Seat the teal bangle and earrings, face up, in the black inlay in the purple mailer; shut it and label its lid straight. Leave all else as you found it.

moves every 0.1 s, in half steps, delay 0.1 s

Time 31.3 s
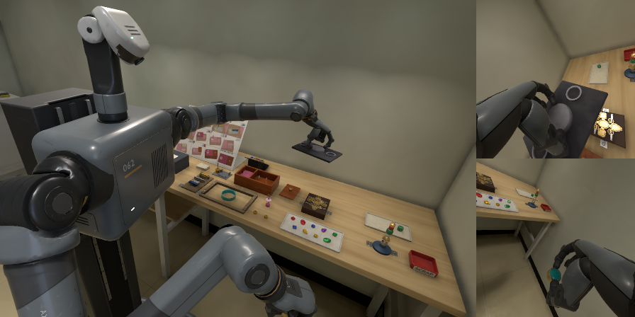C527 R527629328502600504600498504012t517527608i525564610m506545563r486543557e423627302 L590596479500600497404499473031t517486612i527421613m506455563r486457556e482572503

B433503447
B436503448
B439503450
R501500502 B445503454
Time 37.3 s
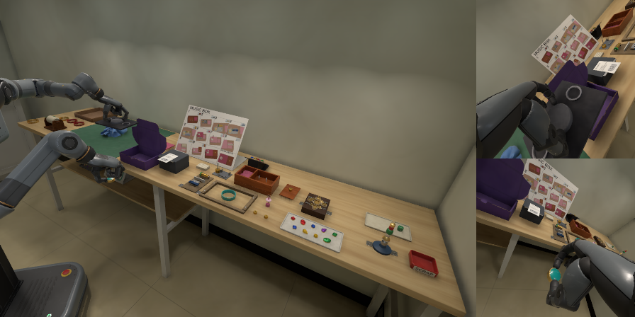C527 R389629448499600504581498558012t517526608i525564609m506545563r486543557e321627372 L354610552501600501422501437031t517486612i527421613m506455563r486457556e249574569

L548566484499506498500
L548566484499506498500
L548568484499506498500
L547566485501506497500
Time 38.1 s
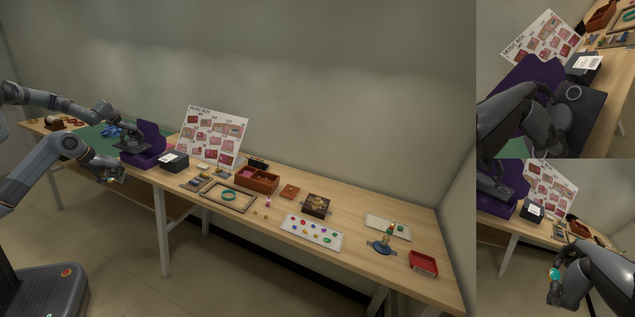C527 R389629449499600504581498558012t517526608i525564609m506545563r486543557e321627372 L373636547501600501418501443031t517486612i527421613m506455563r486457556e266592565

L514532520
L506518515
hold
hold
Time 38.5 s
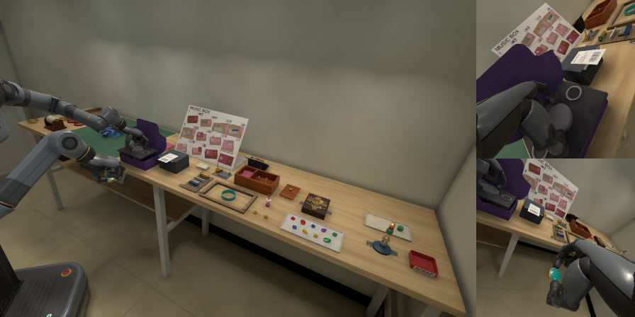C527 R389629449499600504581498558012t517526608i525564609m506545563r486543557e321627372 L375642550502600500417502444031t517486612i527421613m506455563r486457556e266594564

hold
hold
L506504510501498502500
L512510521499498503500
L513514518
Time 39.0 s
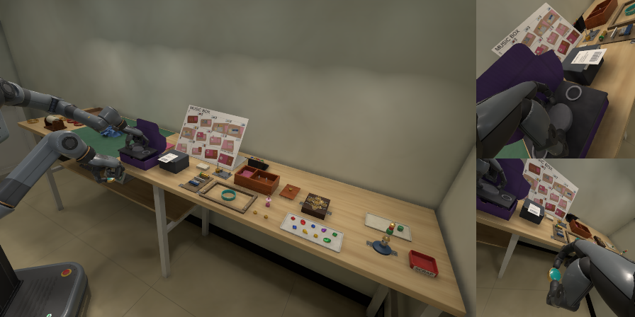C527 R389629449499600504581498558012t517526608i525564609m506545563r486543557e321627372 L376642551501600501418501443031t517486612i527421613m506455563r486457556e268594564

L509514511
L503508505
L499502503
hold
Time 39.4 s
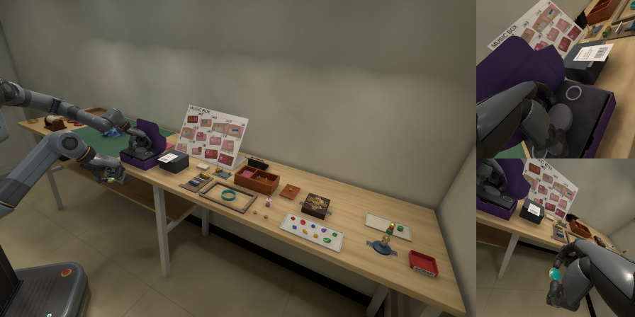C527 R389629449499600504581498558012t517526608i525564609m506545563r486543557e321627372 L378645554501600500418501443031t517486612i527421613m506455563r486457556e268595563

hold
L500506500498500501500
L500510500e501496502
L500514500
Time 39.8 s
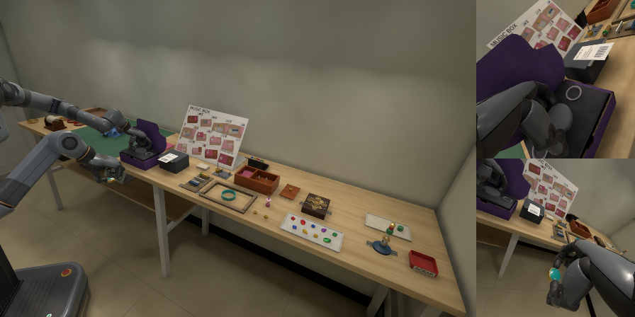C527 R389629449499600504581498558012t517526608i525564609m506545563r486543557e321627372 L377646554500600499418500443031t517486612i527421613m506455563r486457556e268595563

L500516500
L500520500
L500524500
L500526500
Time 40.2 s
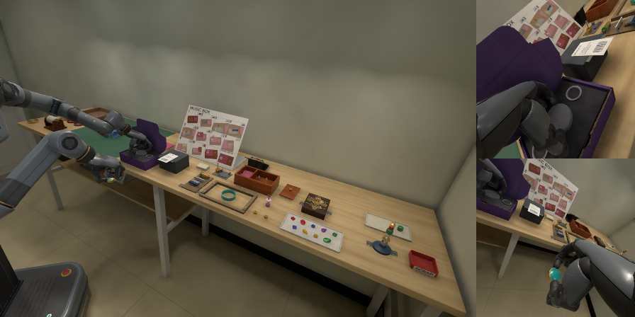C527 R389629449499600504581498558012t517526608i525564609m506545563r486543557e321627372 L378650554500600499418500443031t517486612i527421613m506455563r486457556e268596563

L500528500
L501530502
L501528502
L500516500
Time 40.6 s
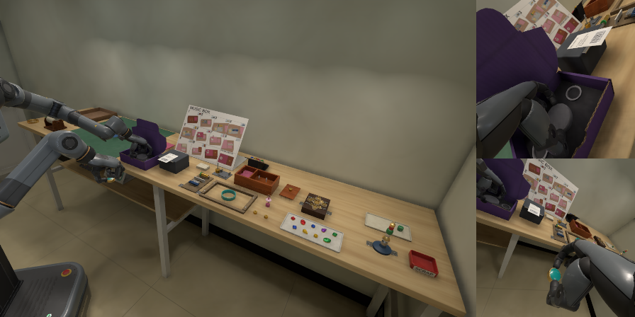C527 R389629449499600504581498558012t517526608i525564609m506545563r486543557e321627372 L378657554500600499418500443031t517486612i527421613m506455563r486457556e269599561

hold
hold
hold
L500504500499502498500
L500508500
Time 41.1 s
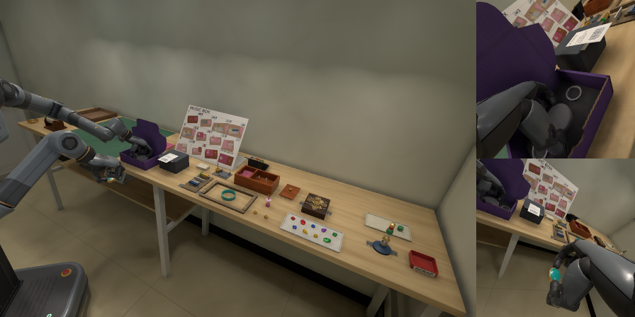C527 R389629449499600504581498558012t517526608i525564609m506545563r486543557e321627372 L378658554501600499417500444031t517486612i527421613m506455563r486457556e268600561

Rt502505498 L498510501
L498512501
L500500500
hold
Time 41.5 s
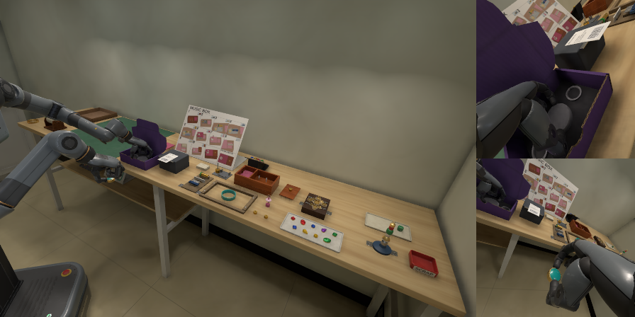C527 R389629448499600504581498558012t517526608i525564609m506545563r486543557e321627372 L378659554501600499417500444031t517486612i527421613m506455563r486457556e268600561

hold
hold
hold
hold
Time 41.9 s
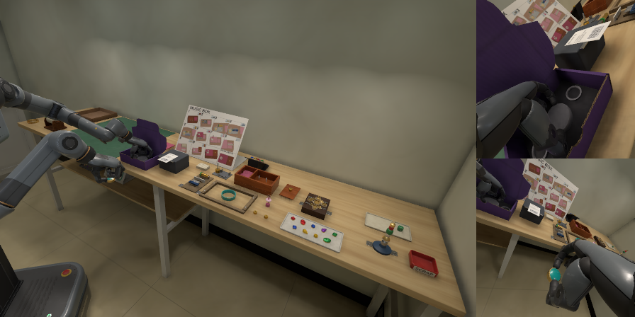C527 R389629449499600504581498558012t518526608i525564609m506545563r486543557e321627372 L378659554501600499417500444031t517486612i527421613m506455563r486457556e268600561

hold
L500496500t501489497i499510498
L500494500t501495499i500504499
L500488500t500500501i500500501
L500480500500498500500t500502502i500499502
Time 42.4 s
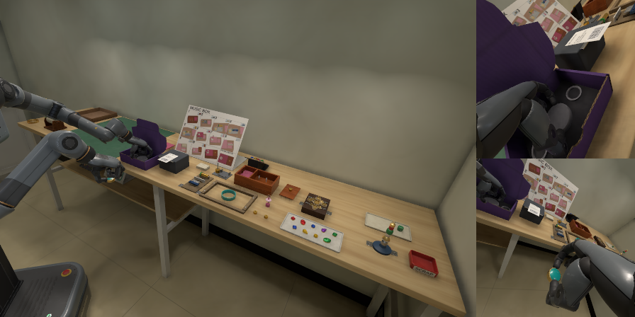C527 R389629449499600504581498558012t518526608i525564609m506545563r486543557e321627372 L378658554501600499417500444031t517486611i527421613m506455563r486457556e268600561

L500464500t500502503i500498503
L499450498t500503502i500497502m500501505r500501504
L499438498t500502501m500500506r500502506
L497432495t500502500m500500506r500502507
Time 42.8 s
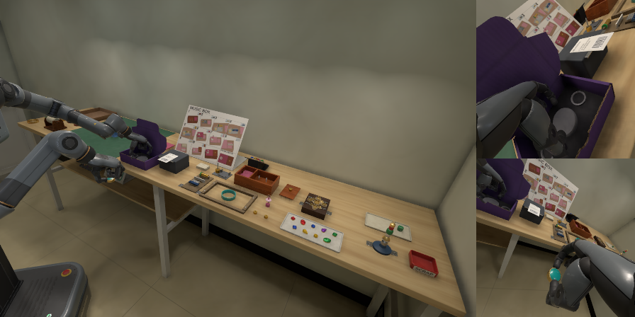C527 R389629449499600504581498558012t518526608i525564609m506545563r486543557e321627372 L378649554501600499418500443035t517488614i527418616m506456566r487458558e268596563

L489432476i500499500m500500506r500501505
L482438464m500501505r500500504
L485462474t500501500m500501504r500500503e498482508
hold
